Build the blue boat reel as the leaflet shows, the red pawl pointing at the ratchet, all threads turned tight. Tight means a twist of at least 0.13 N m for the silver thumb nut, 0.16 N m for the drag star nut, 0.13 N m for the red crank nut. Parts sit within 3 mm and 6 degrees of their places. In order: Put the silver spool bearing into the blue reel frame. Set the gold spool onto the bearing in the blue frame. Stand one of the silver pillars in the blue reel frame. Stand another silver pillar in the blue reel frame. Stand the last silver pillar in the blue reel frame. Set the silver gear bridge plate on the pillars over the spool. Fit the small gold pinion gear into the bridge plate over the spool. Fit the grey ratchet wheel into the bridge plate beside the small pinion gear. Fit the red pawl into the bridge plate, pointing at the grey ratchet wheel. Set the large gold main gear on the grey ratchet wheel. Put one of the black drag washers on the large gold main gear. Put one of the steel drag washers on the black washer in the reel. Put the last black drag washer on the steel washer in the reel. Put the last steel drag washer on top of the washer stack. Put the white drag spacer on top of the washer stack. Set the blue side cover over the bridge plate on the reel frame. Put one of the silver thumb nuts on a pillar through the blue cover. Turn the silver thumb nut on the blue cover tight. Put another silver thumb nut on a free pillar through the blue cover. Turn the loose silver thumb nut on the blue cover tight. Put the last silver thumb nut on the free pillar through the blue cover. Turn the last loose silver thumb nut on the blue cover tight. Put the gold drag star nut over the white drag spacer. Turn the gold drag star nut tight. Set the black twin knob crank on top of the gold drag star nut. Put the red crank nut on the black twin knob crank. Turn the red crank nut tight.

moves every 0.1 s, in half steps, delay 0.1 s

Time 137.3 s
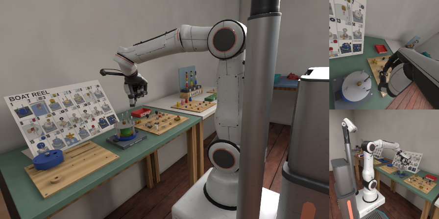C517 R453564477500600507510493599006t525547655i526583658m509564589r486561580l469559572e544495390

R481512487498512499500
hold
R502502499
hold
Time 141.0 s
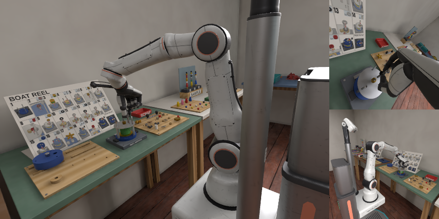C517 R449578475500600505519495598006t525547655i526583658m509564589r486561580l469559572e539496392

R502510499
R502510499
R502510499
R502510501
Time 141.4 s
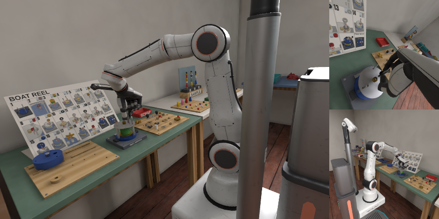C517 R449580474500600505519495598006t525547655i526583658m509564589r486561580l469559572e538496393

R502508501
R504510499
R504510499
R502510499
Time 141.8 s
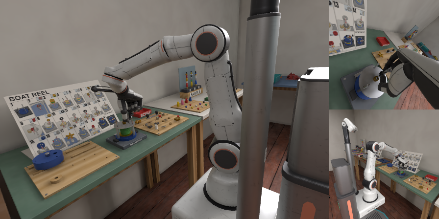C517 R450583474500600505519495598006t525547655i526583658m509564589r486561580l469559572e538496393

R500508500
R502506499
hold
R502502501
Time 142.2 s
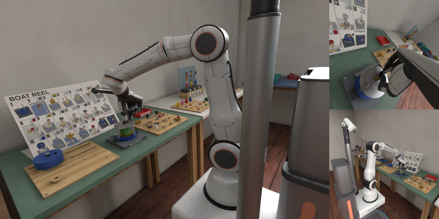C517 R449584474500600505519495598006t525547655i526583658m509564589r486561580l469559572e538496393

hold
R502498499
hold
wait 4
R502500501t501508497i501491495
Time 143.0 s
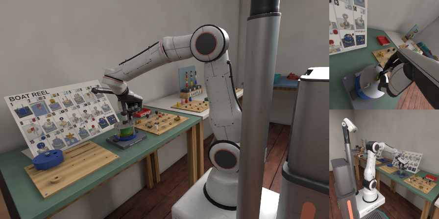C517 R449584474500600505519495598006t525547655i526583658m509564589r486561580l469559572e538496393

Rt500503499i500496498
Rt500499500i500501500
hold
Rt500498500i500503500
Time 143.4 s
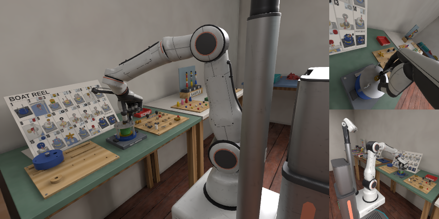C517 R449584475500600505519495598007t525546655i526584658m509564589r486561580l469559572e538496393

Rt500497500i500503500
Rt500497500
Rt500497500
R502498499i500501500
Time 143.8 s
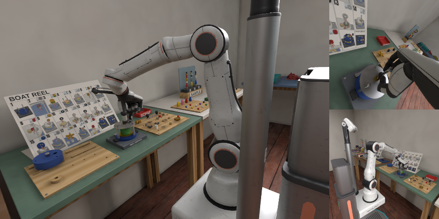C517 R449584475500600505519495598011t525544655i526586658m509564589r486561580l469559572e538496393

R502486499t499498500
R502470499
R502450499t500501500i500501500m500498505r500498503l500499502
R502434499t500503500i500501499m500499508r501499505l500499505
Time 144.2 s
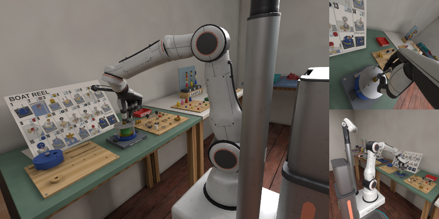C517 R449578475500600505519495598012t525542655i526587658m509564590r486560580l469559573e539496392

R502432501t500504500m500499508r501496507l500498504
R505438503500502500500i500497499m500499512r500498511l502497510
R514454512500506500500t499500500i500499500
R528470523500512500500t500502499i500497499m500500505r499500504l501499504
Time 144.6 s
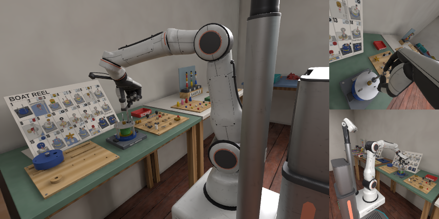C517 R450565476500600505521495598007t525546655i526586657m509561604r486557592l470555583e540495392

R548490542498522501500t500503500i500498500m500501502r500500501l500500501
R566504559498530501500t500501499i500498499m499500500
R575514569498534499500t500500501i500500501m500500501r500500501
R577520569499536498500t499500500i500499500
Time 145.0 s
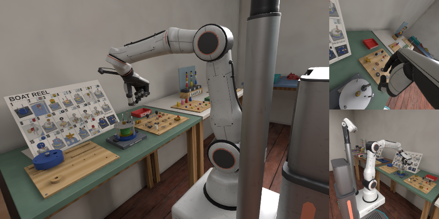C517 R463565487500600503540497591005t525547654i526585656m509562605r486557593l470555584e540496394

R577528567500536500500t500503499i500497499m500500498r500500498l501501499
R577532567500534500500t500502500i499500500m499500500r499500500l500500501
R577534567499534498500m500500501r500500501l500500501
R574534565499534498500i500501501r500500501
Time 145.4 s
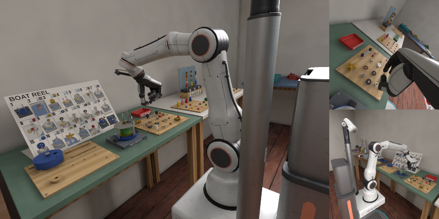C517 R480572501500600502563498578003t524549654i525584656m509562605r486557594l469555585e537497400

R574536565500534500500
R574540565500534500500
R572540566500534500500
R572540564499534498500
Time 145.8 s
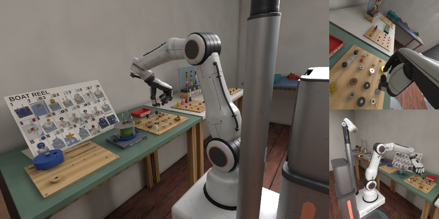C517 R495580516500600500581500559003t524549655i526585657m509562606r486557594l469555585e533500410

R574542563499534498500
R571544562502532499500
R569546561502530499500
R565548558500530500500
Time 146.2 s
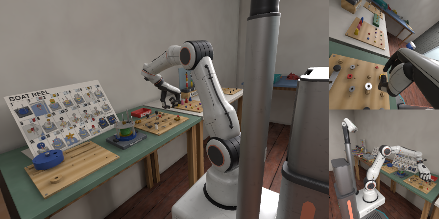C517 R511590530500600499593500538003t524549655i526585657m509562606r486557594l469555585e531506424

R551544543500524500500
R533536528502514499500
R516518510504506499500
R506504500502502499500
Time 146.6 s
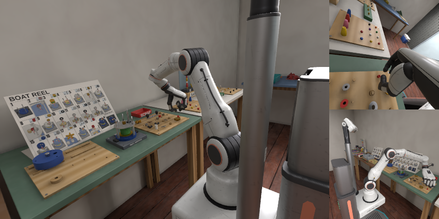C517 R519598537499600499597501526003t524549655i526585657m509562606r486557594l469555585e530510432

R499498498
hold
hold
hold
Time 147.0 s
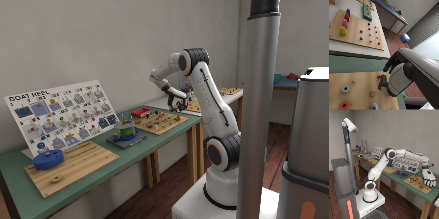C517 R518598537500600499597501526003t524549655i526585657m509562606r486557594l469555585e530510432

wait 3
R501498496
R501496496
hold
hold
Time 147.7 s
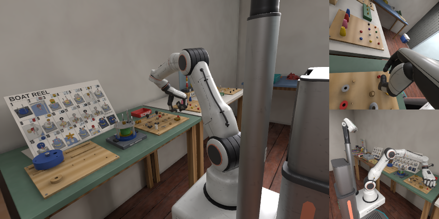C517 R518597536500600499597501526003t524549655i526585657m509562606r486557594l469555585e530510432

hold
R499514498500510500500
R499530496500518500500
R499536498500512500500
R499528498
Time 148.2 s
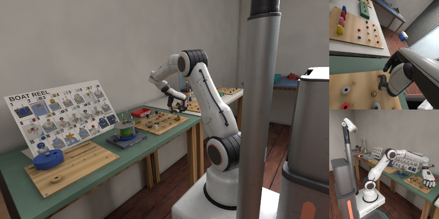C517 R518602536500600499598500518003t524549655i526585657m509562606r486557594l469555585e529513435

R501516498
R501504498
hold
Rt500503500i500497500
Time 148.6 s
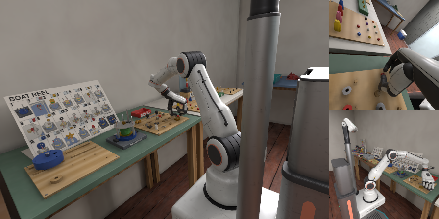C517 R518605536500600500598501518003t524549655i526585657m509562606r486557594l469555585e529513435

Rt500505500i500495500
Ri501494500
Rt500504500i501494500
Rt500503500i501494500
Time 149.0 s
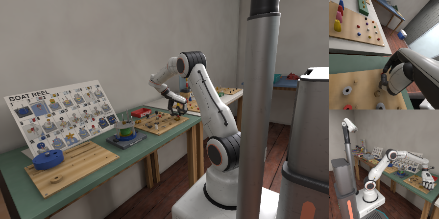C517 R518605536500600500598501518000t524553655i526579658m509562606r486557594l469555585e529513435

Rt500500499i500498499m500500499l501500499
Rt500502497i500498497m500500496r500500496l501501496
Rm500499495
Rt501505498i501497499m500500495r500500496l501500496
